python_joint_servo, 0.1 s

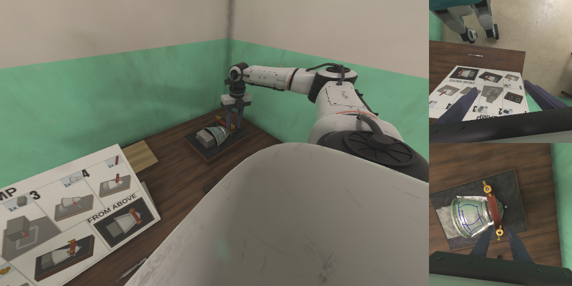R joints 83 82 -89 79 -90 84 32, 408 -586 110, 0 0 -100, -58 -81 0, 43. L joints 116 40 -97 95 -69 98 -124, 460 190 307, 0 0 -100, 0 100 0, 128. Torso joints 383. Base. Head -52 44. Camera 121 -65 556, 44 -57 -70, -79 -62 0
right.servo_j([1.451, 1.438, -1.558, 1.371, -1.567, 1.461, 0.553])
right.gripper.move(0.043)
left.servo_j([2.023, 0.692, -1.685, 1.654, -1.209, 1.717, -2.171])
left.gripper.move(0.128)
torso.move(0.383)
base.move(0.000, 0.000, 0.000)
head.move(-0.907, 0.768)

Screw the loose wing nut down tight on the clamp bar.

right.servo_j([1.452, 1.441, -1.556, 1.381, -1.568, 1.463, 0.552])
